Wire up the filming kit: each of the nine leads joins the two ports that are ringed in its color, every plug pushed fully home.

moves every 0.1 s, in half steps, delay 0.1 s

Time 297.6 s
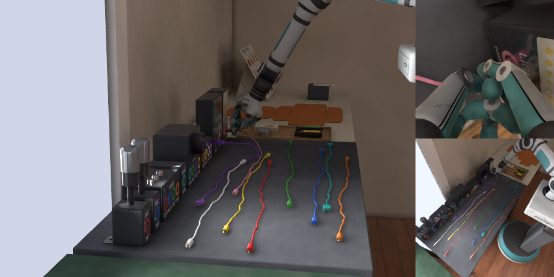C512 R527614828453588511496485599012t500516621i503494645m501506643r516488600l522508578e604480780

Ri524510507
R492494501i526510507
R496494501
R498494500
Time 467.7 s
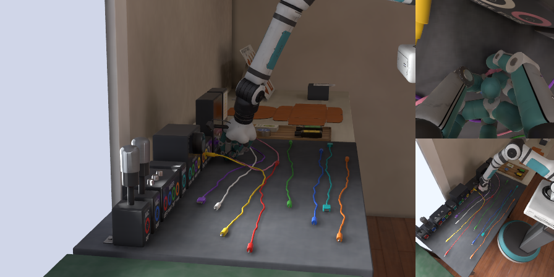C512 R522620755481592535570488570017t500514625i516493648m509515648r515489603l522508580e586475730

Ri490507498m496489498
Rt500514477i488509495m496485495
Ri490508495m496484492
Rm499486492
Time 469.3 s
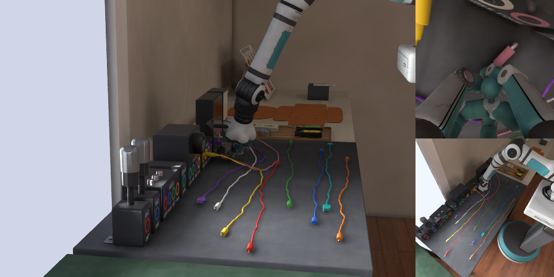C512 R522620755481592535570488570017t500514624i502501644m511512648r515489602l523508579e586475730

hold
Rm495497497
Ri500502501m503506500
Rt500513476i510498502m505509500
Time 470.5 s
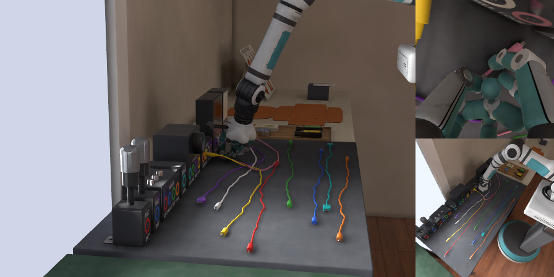C512 R522620755481592535570487570025t500514624i522493646m516522647r515489602l523508579e585475730

hold
Rt500514477
Rt500513478
hold
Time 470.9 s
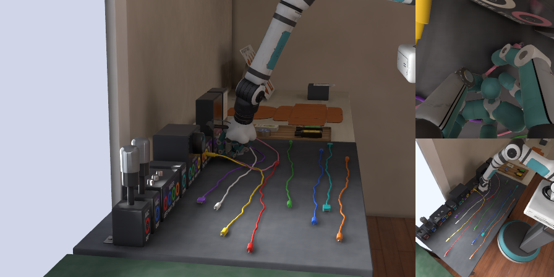C512 R522620755481592535570487570025t500515624i527492647m517523647r515489602l523508579e585475730

R502494502t500513477
R502482502t500513476
R504468501500498502500
R512464498505494503500
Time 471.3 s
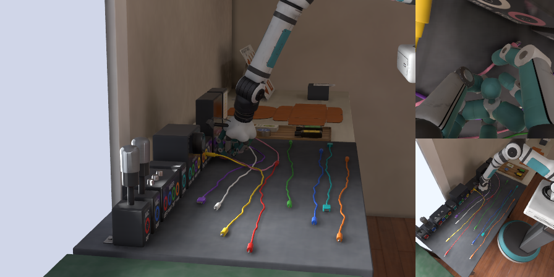C512 R522618755481592535570488570025t500514624i527492647m517523647r515488602l523508579e586473730

R521466494509488504500
R527472491512482508500
R529476490514480510500
R527484493512482508500
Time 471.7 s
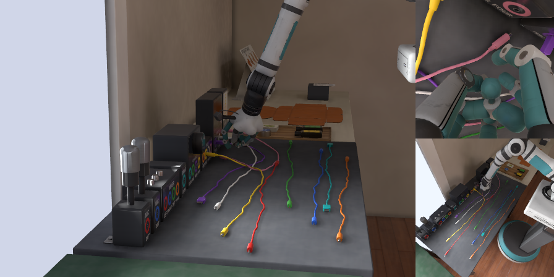C512 R526611754472587540562485577025t500515624i527492647m517523647r515488601l523508579e590464727

R522488496507486507500
R512492498505492503500
hold
hold
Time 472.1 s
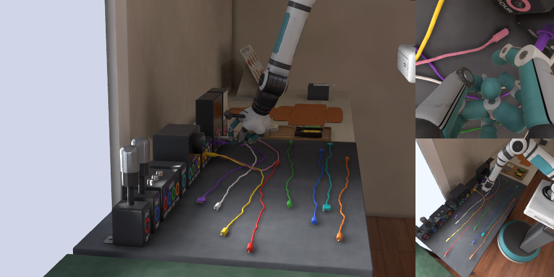C512 R529609753466585541557483581025t500515623i527492647m517523647r515488601l523508579e591462726

Rr497495492
hold
R500502498498506498500
R497506494493512497500
R492510489491516494500
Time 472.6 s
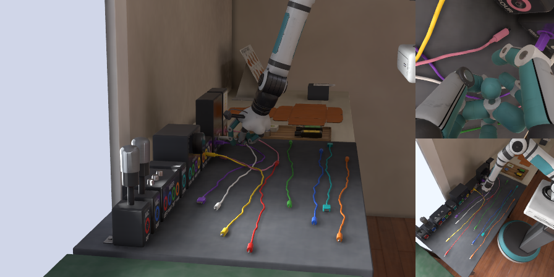C512 R529609753468585541558483580025t500515624i527492647m517523647r515488601l523508578e590463726

R489512486488522492500
R487516484486526492500
R489520484486524492500t500513478
R491522487489518494500
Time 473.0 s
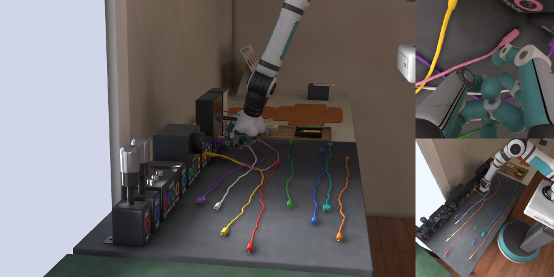C512 R526613749478590538569486571026t500515623i527492647m517523647r515488601l523508578e588466725

R497524493491514496500t500513477
R500526498
R502526500498502500500
R502514500
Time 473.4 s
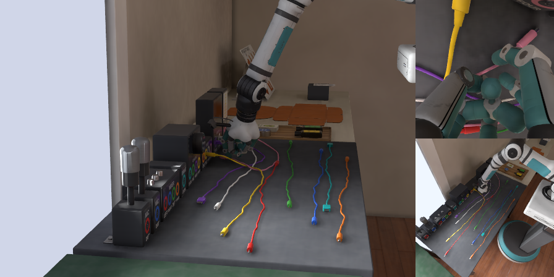C512 R525619747486593534576488564026t500515623i527492647m517523647r515488601l523508578e586473725

Rt500513478
R502498502
hold
Rt500513477
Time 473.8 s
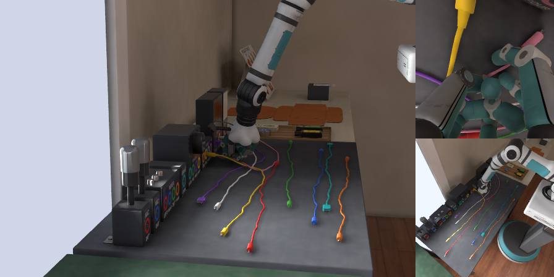C512 R525621747485593534576488564026t500515624i527492647m517523647r516488601l523508578e585474725

hold
R502500502
hold
Rt500513478
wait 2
Rt500513477i490503501m494492501
hold
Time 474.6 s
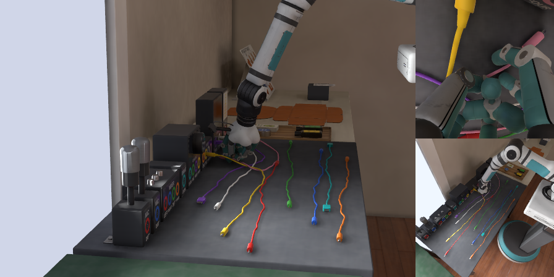C512 R525621747485593534576488564025t500515624i525492647m516522647r516488601l523508578e585474725

Ri490503500m494492500
Ri490503500m494492500
Rt500513478i490502499m494492499
Ri490502499m494492499
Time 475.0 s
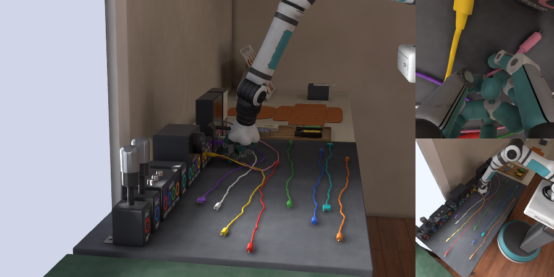C512 R525620747485593535576488564020t500515623i519494650m511516649r516488601l523508578e586474725

Ri489502498m494491499
Ri488502497m493490497
Ri490502497m494492497
hold
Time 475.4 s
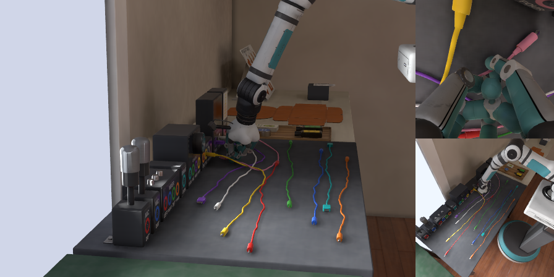C512 R525619747485592535576488564016t500515623i514495651m508511650r516488601l523508578e586473725

hold
hold
Ri495501498m497495498
R506510501
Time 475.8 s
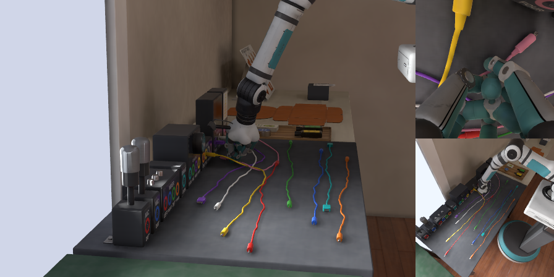C512 R525619747485592535576488564016t500516623i512495650m507510650r516488601l523508578e586473725

R506504501
R506498499t500512477
R504492499i493502498
R504484501i493503498m498495498
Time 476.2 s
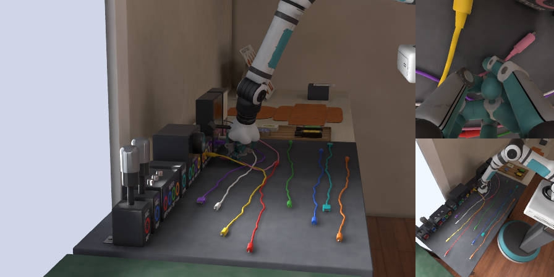C512 R525619747485593535576488564014t500515623i510494650m505509650r516488601l523508578e586473725

R504480501
R502480502
R502486502
hold
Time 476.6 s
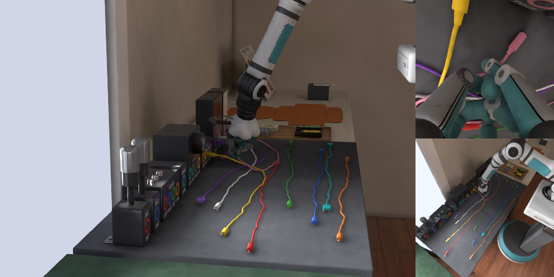C512 R525615747485593534576488564015t500516622i509494650m504510650r516488600l523508578e587470725

hold
hold
hold
R514492510502504502500
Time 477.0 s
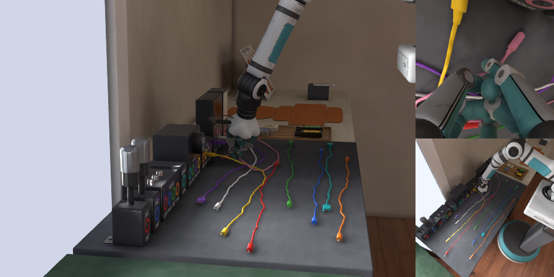C512 R525615747485593534576488564014t500515622i509494650m504510650r516488600l523508578e587470725

R526484519502506502500
R535478526502508502500
R540478527504508501500
R541480525504508501500
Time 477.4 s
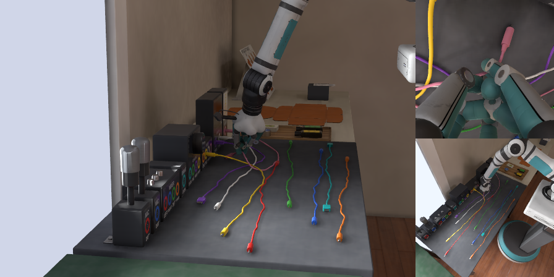C512 R532612752486592537579488560015t500516622i509494650m504510650r516488600l523508578e589464727

R541484525504506501500
R543486524502506502500
R547490524
R547494524502502500500
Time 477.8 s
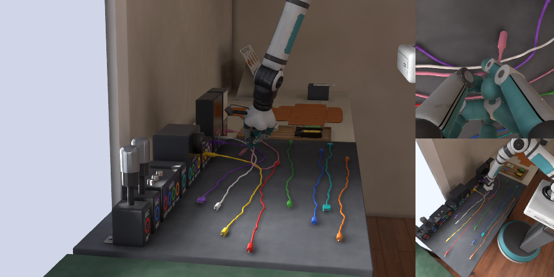C512 R539609756487591539582488556015t500516622i509494650m504510650r516488600l523508578e592460728

R549498521502502500500
R548502519502502502500
R550504519
R550504519
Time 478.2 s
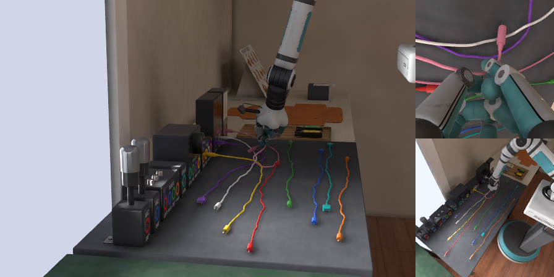C512 R550609760487590541582487555015t500516622i509494650m504509650r516488600l523508578e594457731

R548502519502500500500
R544502518
R539504513i496502498
R524502508
